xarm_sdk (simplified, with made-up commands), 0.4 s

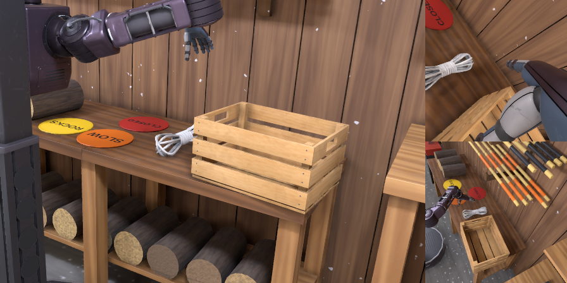R 459 -256 383, -8 -9 -99, 98 19 -9, 81, tips 13 -11 103, 22 116 87, 4 129 85, -15 122 82, -32 103 71. Camera -830 -994 615, 85 42 -32, 47 -88 7
arm.set_servo_cartesian([459.1, -256.3, 383.3, -174.7, 4.3, 101.4])
arm.set_gripper_position(850)
arm.move_thumb(12.7, -10.6, 103.2)
arm.move_index(22.2, 116.3, 86.5)
arm.move_middle(3.7, 128.8, 85.3)
arm.move_ring(-14.9, 121.7, 81.9)
arm.move_little(-32.4, 103.4, 71.3)

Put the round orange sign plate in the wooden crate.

arm.set_servo_cartesian([470.7, -179.1, 306.7, -167.4, 6.5, 119.9])
arm.move_thumb(12.5, -10.3, 103.3)
arm.move_index(22.2, 120.5, 81.2)
arm.move_ring(-14.8, 121.7, 81.9)
arm.move_little(-32.5, 104.0, 70.8)
